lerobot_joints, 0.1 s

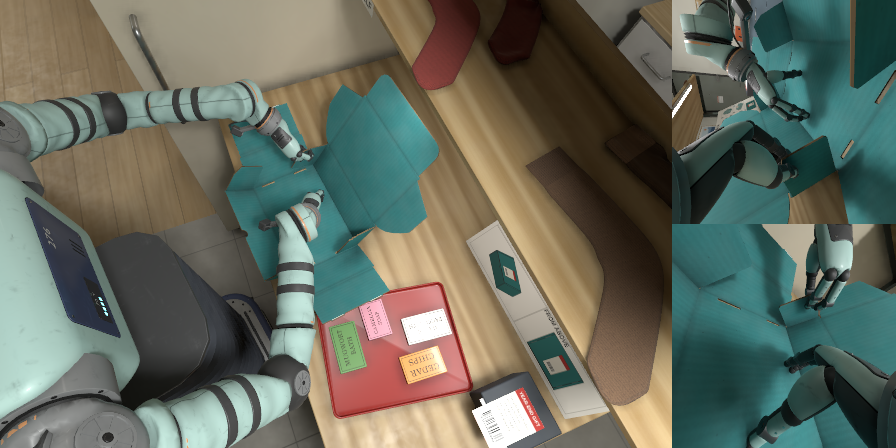R joints 40 12 -53 81 41 -66 41, 464 57 13, 4 2 -100, 76 65 4, 81, tips 13 -11 103, 18 89 104, 4 89 106. L joints 28 39 -27 94 81 -61 -59, 524 177 85, 59 1 -80, 0 100 2, 0, tips 13 -34 104, 18 -43 105, 4 -43 105. Torso joints 348. Base. Camera 281 -315 912, 23 33 -92, 85 -53 2
{"right_j1.pos": 40.1, "right_j2.pos": 12.4, "right_j3.pos": -53.1, "right_j4.pos": 81.5, "right_j5.pos": 40.7, "right_j6.pos": -65.9, "right_j7.pos": 40.9, "right_grip.pos": 100, "right_thumb_x.pos": 12.7, "right_thumb_y.pos": -10.7, "right_thumb_z.pos": 103.2, "right_index_x.pos": 17.5, "right_index_y.pos": 89.0, "right_index_z.pos": 104.3, "right_middle_x.pos": 3.6, "right_middle_y.pos": 89.2, "right_middle_z.pos": 105.8, "left_j1.pos": 27.6, "left_j2.pos": 39.0, "left_j3.pos": -27.2, "left_j4.pos": 94.4, "left_j5.pos": 81.1, "left_j6.pos": -61.2, "left_j7.pos": -59.3, "left_grip.pos": 0, "left_thumb_x.pos": 12.6, "left_thumb_y.pos": -33.7, "left_thumb_z.pos": 104.1, "left_index_x.pos": 17.9, "left_index_y.pos": -42.6, "left_index_z.pos": 105.2, "left_middle_x.pos": 4.5, "left_middle_y.pos": -43.0, "left_middle_z.pos": 104.7, "t1.pos": 347.9, "forward.pos": 0.0, "left.pos": 0.0, "turn_left.pos": 0.0}

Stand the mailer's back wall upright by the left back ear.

{"right_j1.pos": 40.5, "right_j2.pos": 11.6, "right_j3.pos": -53.5, "right_j4.pos": 78.7, "right_j5.pos": 41.9, "right_j6.pos": -65.6, "right_j7.pos": 40.0, "right_grip.pos": 100, "right_thumb_x.pos": 13.0, "right_thumb_y.pos": -8.7, "right_thumb_z.pos": 104.2, "right_index_x.pos": 17.6, "right_index_y.pos": 88.9, "right_index_z.pos": 104.3, "right_middle_x.pos": 3.7, "right_middle_y.pos": 91.7, "right_middle_z.pos": 106.3, "left_j1.pos": 22.2, "left_j2.pos": 38.4, "left_j3.pos": -26.2, "left_j4.pos": 100.1, "left_j5.pos": 72.7, "left_j6.pos": -57.4, "left_j7.pos": -54.7, "left_grip.pos": 0, "left_thumb_x.pos": 18.9, "left_thumb_y.pos": -67.9, "left_thumb_z.pos": 82.5, "left_index_x.pos": 15.5, "left_index_y.pos": -19.4, "left_index_z.pos": 90.8, "left_middle_x.pos": 4.2, "left_middle_y.pos": -30.3, "left_middle_z.pos": 97.9, "t1.pos": 347.3, "forward.pos": 0.0, "left.pos": -0.2, "turn_left.pos": 0.0}
